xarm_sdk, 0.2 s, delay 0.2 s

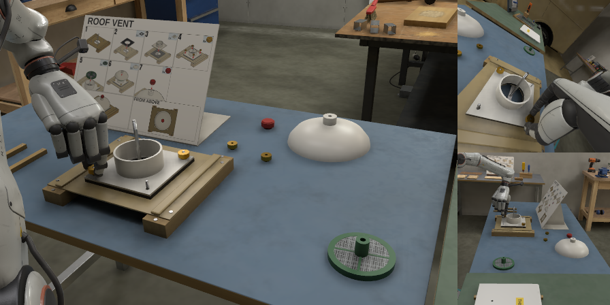R 504 291 71, 0 0 -100, -29 -96 0, 7, tips 23 46 176, 22 86 178, 9 63 99, -14 59 88, -31 58 79. Base. Camera -95 -347 526, 78 42 -47, 46 -89 -4
arm.set_servo_cartesian([504.0, 291.1, 70.9, -179.8, -0.1, -16.9])
arm.set_gripper_position(43)
arm.move_thumb(22.8, 46.5, 176.3)
arm.move_index(21.9, 86.4, 178.4)
arm.move_middle(9.2, 62.9, 98.6)
arm.move_ring(-14.1, 59.4, 88.2)
arm.move_little(-31.0, 57.8, 79.2)
base.move(0.0, 0.0, 0.0)

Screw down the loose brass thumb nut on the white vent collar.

arm.set_servo_cartesian([504.9, 291.0, 71.5, -179.6, -0.1, -16.9])
arm.set_gripper_position(61)
arm.move_thumb(8.8, 45.8, 176.2)
arm.move_index(34.7, 87.4, 178.2)
arm.move_middle(9.2, 62.9, 97.9)
arm.move_ring(-14.1, 59.4, 88.4)
arm.move_little(-30.6, 57.8, 79.1)
base.move(0.2, 0.1, 0.0)
